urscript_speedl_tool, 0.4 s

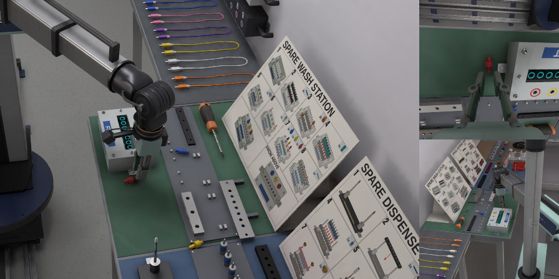R -74 1095 1109, -12 99 4, -33 -8 94, 18. Base. Camera 1137, 6 66 75, 100 -9 0

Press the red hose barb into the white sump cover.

speedl(in_tool([0.001, 0.001, 0.036, 0.00, 0.00, 0.00]), a=5)
rq_move(206)
set_base([0.000, 0.000, 0.000])
